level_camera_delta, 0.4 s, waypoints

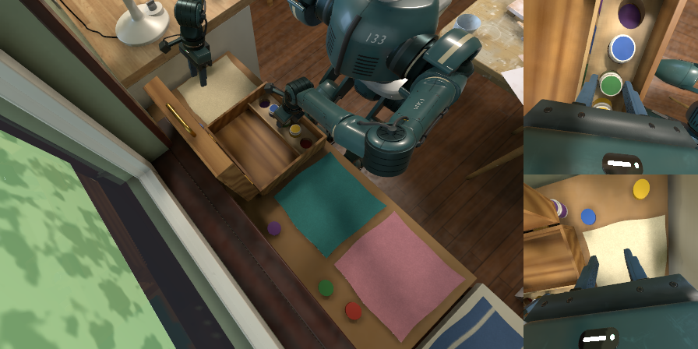R -282 673 602, -19 97 -16, -65 -1 76, 46. L 1 783 491, -19 96 19, 72 0 70, 45. Base. Camera 829, -10 93 34, 99 10 0

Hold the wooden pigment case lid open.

L500494500500500500498 B500500500
